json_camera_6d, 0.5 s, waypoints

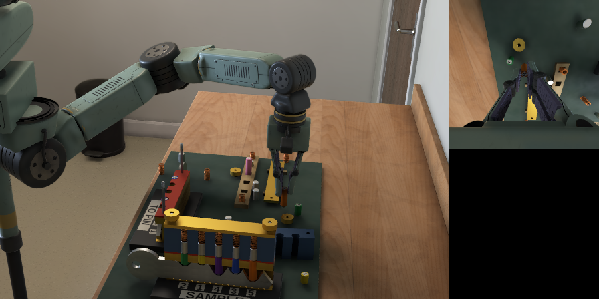R 128 75 1373, -2 90 44, -99 -8 13, 11. Base. Camera 744, 2 -90 -44
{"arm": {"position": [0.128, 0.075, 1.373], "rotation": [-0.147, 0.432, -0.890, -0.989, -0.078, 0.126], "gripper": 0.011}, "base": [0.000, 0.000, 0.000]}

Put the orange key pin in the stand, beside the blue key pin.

{"arm": {"position": [0.003, 0.016, 1.331], "rotation": [-0.147, 0.432, -0.890, -0.989, -0.078, 0.125], "gripper": 0.007}, "base": [0.000, 0.000, 0.000]}
